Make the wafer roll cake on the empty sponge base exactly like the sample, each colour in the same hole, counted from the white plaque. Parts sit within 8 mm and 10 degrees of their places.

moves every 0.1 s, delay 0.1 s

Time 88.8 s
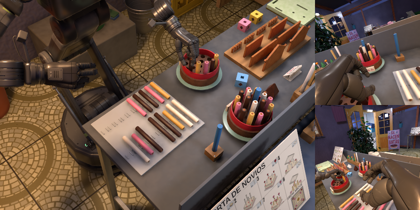C552 R446694436547561564588472462024t515527624i523566626m507566625r490540566l479539560e342705449 L529745491514585448426544551011t515472624i515434625m507456574r490459566l479461560e503745602

L493509488507521479500
L493510488507521479500
L493511488507521478500
L492512488507521479500
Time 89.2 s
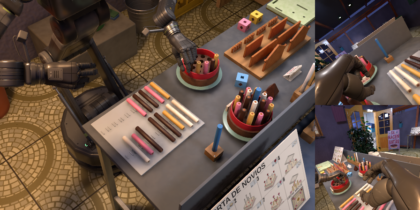C552 R446694436547561564588472462024t515527624i523566626m507566625r490540566l479539560e343706449 L527749487523584451454554570011t515472624i515434625m507456574r490459566l479461560e512740605

L492512488507521479500
L493512489507521480500
L493514489506521480500
L493515489506522479500
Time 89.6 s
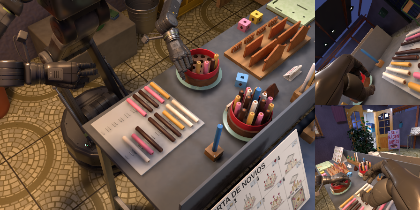C552 R447694436547561564588472462024t515527624i523566626m507566625r490540566l479539560e342706449 L524753482533581451491555583011t515472624i515434625m507456574r490459566l479461560e519734604

L493516489507522479500
L493515489507521479500
L493516489507521479500
L492517489507521479500
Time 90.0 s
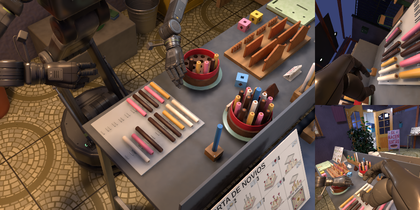C552 R447694436547561564588472462024t515527624i523566626m507566625r490540566l479539560e342706449 L521759477541574447529544585011t515472624i515434625m507456574r490459566l479461560e527727600

L493517489507521479500
L493517489507521480500
L495516491507518482500
L496516493506515485500
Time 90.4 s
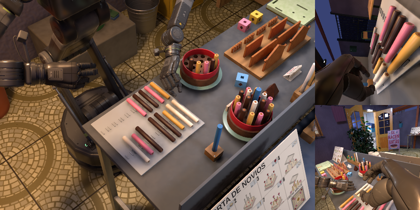C552 R447694436547561564588472462024t515527624i523566626m507566625r490540566l479539560e342706449 L518767472546566441565521573011t515472624i515434625m507456574r490459566l479461560e534719591

L496514495504511489500
L497511497502508494500
L498506499501504497500
hold
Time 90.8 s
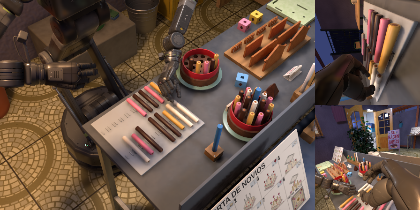C552 R447694436547561564588472462024t515527624i523566626m507566625r490540566l479539560e342706449 L517772470546563437577507564011t515472624i515434625m507456574r490459566l479461560e536714584

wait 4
L500499501
hold
hold
L500504501
L500508501
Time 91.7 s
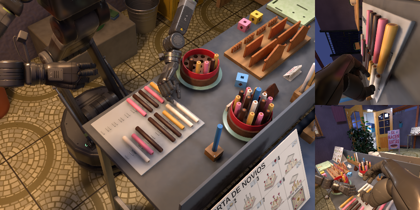C552 R447694436547561564588472462024t515527624i523566626m507566625r490540566l479539560e343706449 L517772470546563437577507564011t515472624i515434625m507456574r490459566l479461560e537714584

L500511502
L501510502
L501507502
hold
